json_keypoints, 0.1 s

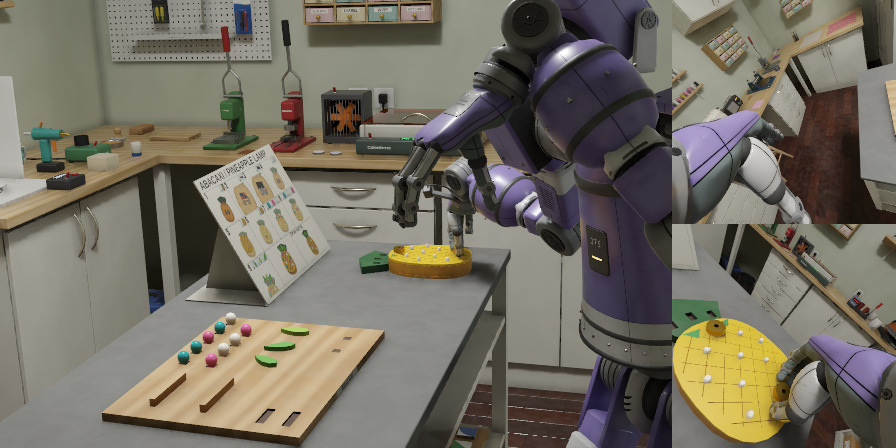R -90 -701 914, -2 1 -100, -42 -91 0, 30, tips 15 25 125, 24 70 126, 6 69 125, -10 41 62. L 427 235 1281, 0 0 -100, -100 0 0, 96, tips 15 12 123, 21 -106 124, 4 -106 125, -13 -107 122. Base. Camera 954 1235 1569, -35 -90 -26, -93 37 -4
{"right": {"points": [-88.0, -701.7, 1033.9, -79.4, -678.0, 913.9, -100.5, -723.5, 913.9], "thumb": [14.7, 24.6, 124.7], "index": [23.7, 70.2, 125.6], "middle": [6.1, 69.3, 125.3], "ring": [-10.3, 41.3, 61.7]}, "left": {"points": [426.4, 234.3, 1401.5, 368.8, 234.6, 1281.2, 484.8, 234.6, 1281.7], "thumb": [15.1, 12.0, 123.1], "index": [21.1, -105.7, 124.2], "middle": [4.0, -106.2, 125.3], "ring": [-12.5, -106.9, 121.5]}, "base": [0.0, 0.0, 0.000]}

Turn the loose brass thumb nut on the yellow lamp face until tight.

{"right": {"points": [-90.3, -702.0, 1033.9, -92.0, -676.3, 914.1, -89.3, -725.8, 913.7], "thumb": [14.8, 24.8, 124.8], "index": [24.1, 69.6, 125.6], "middle": [6.1, 69.4, 125.3], "ring": [-10.3, 40.6, 65.1]}, "left": {"points": [426.4, 234.0, 1401.3, 368.8, 234.4, 1281.1, 484.8, 234.4, 1281.5]}, "base": [0.0, 0.1, 0.000]}
